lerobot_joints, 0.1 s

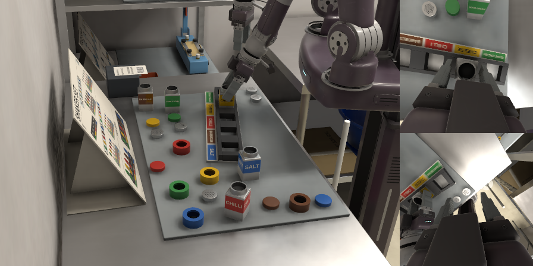R joints 16 8 25 124 0 23 3, 324 -263 185, 0 0 -100, -32 -95 0, 66. L joints -54 13 70 72 -70 25 123, 366 -83 84, 47 3 -88, 7 -100 0, 66. Torso joints 749. Base. Camera 377 1403 796, 4 -86 -51, -100 -6 2
{"right_j1.pos": 15.6, "right_j2.pos": 7.9, "right_j3.pos": 24.8, "right_j4.pos": 124.5, "right_j5.pos": 0.2, "right_j6.pos": 23.0, "right_j7.pos": 3.2, "right_grip.pos": 70, "left_j1.pos": -54.2, "left_j2.pos": 12.6, "left_j3.pos": 70.3, "left_j4.pos": 72.2, "left_j5.pos": -70.3, "left_j6.pos": 25.1, "left_j7.pos": 123.3, "left_grip.pos": 71, "t1.pos": 749.5, "forward.pos": 0.0, "left.pos": 0.0, "turn_left.pos": 0.0}

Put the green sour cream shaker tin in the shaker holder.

{"right_j1.pos": 14.9, "right_j2.pos": 8.1, "right_j3.pos": 24.6, "right_j4.pos": 124.1, "right_j5.pos": 0.3, "right_j6.pos": 23.5, "right_j7.pos": 3.3, "right_grip.pos": 70, "left_j1.pos": -53.4, "left_j2.pos": 9.6, "left_j3.pos": 63.6, "left_j4.pos": 80.0, "left_j5.pos": -63.3, "left_j6.pos": 25.3, "left_j7.pos": 115.3, "left_grip.pos": 71, "t1.pos": 749.6, "forward.pos": 0.0, "left.pos": 0.0, "turn_left.pos": 0.0}
